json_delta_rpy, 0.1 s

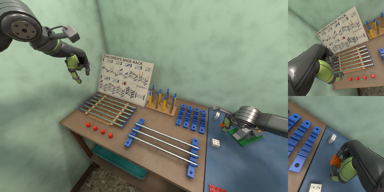R 546 -345 62, -1 1 -100, 91 -41 -1, 16, tips 18 25 107, 17 66 108, 6 44 64, -10 41 57, -21 41 52. L 454 310 363, 0 0 -100, -100 1 0, 25, tips 15 -19 125, 15 -75 125, 6 -44 74, -10 -40 67, -21 -39 59. Base. Camera 106 14 596, 75 13 -65, 17 -99 0

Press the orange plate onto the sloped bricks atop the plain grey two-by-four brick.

{"right": {"position": {"x": 0.3, "y": -11.5, "z": 9.6}, "rotation": {"roll": -0.5, "pitch": 0.3, "yaw": -4.1}, "grip": 0.01}}
